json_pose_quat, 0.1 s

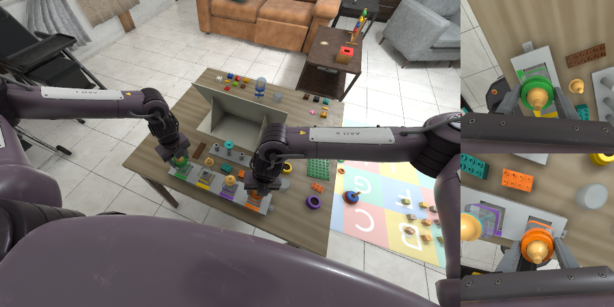R 360 -24 114, 0 0 -100, 23 -97 0, 54. L 413 303 113, 0 0 -100, 83 -55 0, 54. Base. Head 14 57. Camera 122 19 716, 52 13 -84, 25 -97 0
{"right": {"position": [0.360, -0.024, 0.114], "rotation": [0.000, -0.994, -0.114, 0.001], "gripper": 0.054}, "left": {"position": [0.413, 0.303, 0.113], "rotation": [0.002, 0.881, 0.474, 0.000], "gripper": 0.054}, "base": [0.000, 0.000, 0.000], "head": [0.249, 1.001]}

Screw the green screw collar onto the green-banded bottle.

{"right": {"position": [0.360, -0.023, 0.112], "rotation": [0.001, -0.991, 0.134, -0.003], "gripper": 0.048}, "left": {"position": [0.413, 0.304, 0.112], "rotation": [0.002, 0.968, 0.251, -0.001], "gripper": 0.048}}
